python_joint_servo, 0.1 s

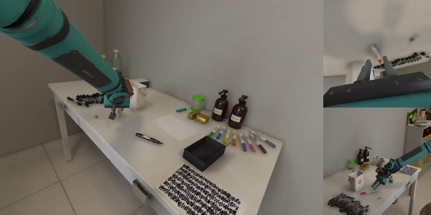R joints 14 2 124 57 23 -75, 737 -98 42, 69 16 -71, -23 97 0, 34. Camera 22 -279 387, 91 -6 -40, -1 -99 11
arm.servo_j([0.252, 0.032, 2.157, 0.999, 0.402, -1.318])
arm.gripper.move(0.034)

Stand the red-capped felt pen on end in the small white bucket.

arm.servo_j([0.254, 0.034, 2.158, 1.007, 0.405, -1.331])
